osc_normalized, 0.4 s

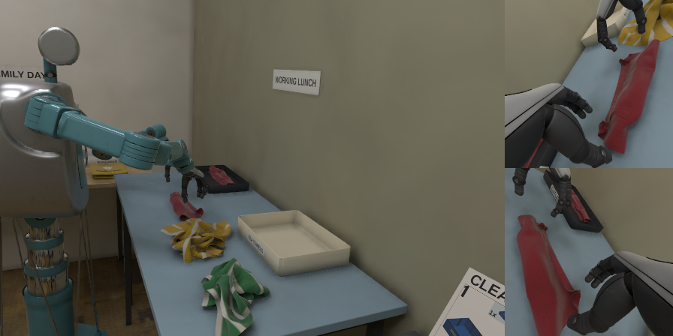R 514 -115 78, -1 3 -100, 85 53 1, 60, tips 15 9 124, 21 84 125, 4 84 125. L 504 120 78, -1 -3 -100, -82 57 -1, 66, tips 15 -6 125, 21 -87 126, 4 -88 125. Base. Camera 165 -1489 551, 38 89 -24, 92 -38 5

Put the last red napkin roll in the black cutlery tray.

[-0.098, 0.033, 0.001, 0.108, 0.049, -0.332, -0.24, 0.000, 0.000, 0.000, 0.000, 0.000, 0.000, 0.000, 0.000, 0.000, -0.065, -0.032, 0.000, -0.103, 0.059, 0.380, -0.38, 0.000, 0.000, 0.000, 0.000, 0.000, 0.000, 0.000, 0.000, 0.000, 0.000, 0.000, 0.000]
